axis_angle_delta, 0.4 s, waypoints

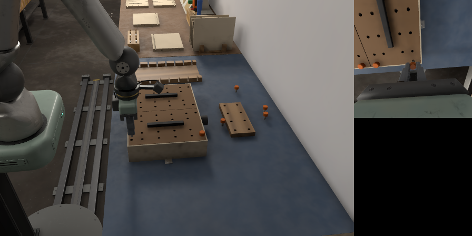R 375 -51 872, 0 0 -100, -2 -100 0, 16. Base. Camera 402 -780 1458, 12 79 -60, 99 -14 1

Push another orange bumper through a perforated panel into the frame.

position: -0.2 0.0 -0.5; rotation: -0.18 0.97 0.15 0.1; gripper: 0.0
